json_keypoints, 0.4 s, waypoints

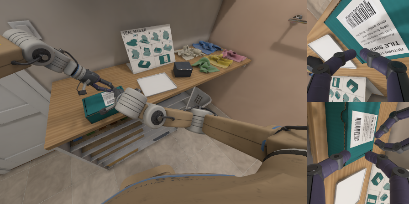R 460 45 122, 74 25 -63, 59 20 78, 22, tips 0 -20 146, 0 19 147. L 554 85 110, 13 -53 -84, 40 80 -45, 4, tips 0 11 146, 0 -10 146. Base. Camera 100 -21 481, 63 -19 -76, -28 -96 0
{"right": {"points": [371.2, 14.4, 197.4, 447.1, 40.6, 105.8, 472.1, 49.1, 138.7], "thumb": [0.0, -19.8, 146.0], "index": [0.0, 19.0, 146.5]}, "left": {"points": [539.1, 148.4, 210.7, 559.2, 94.4, 104.7, 549.5, 74.8, 115.6], "thumb": [0.0, 11.0, 146.3], "index": [0.0, -10.0, 146.5]}, "base": [0.0, 0.0, 0.000]}

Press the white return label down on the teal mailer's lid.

{"right": {"points": [394.7, -92.0, 247.6, 459.0, -51.4, 152.4, 482.3, -36.3, 183.9], "thumb": [0.0, -19.7, 145.2], "index": [0.0, 19.8, 146.4]}, "left": {"points": [539.1, 147.8, 210.5, 559.1, 93.8, 104.5, 549.5, 74.4, 115.4], "thumb": [0.0, 10.8, 146.2], "index": [0.0, -10.1, 145.9]}}
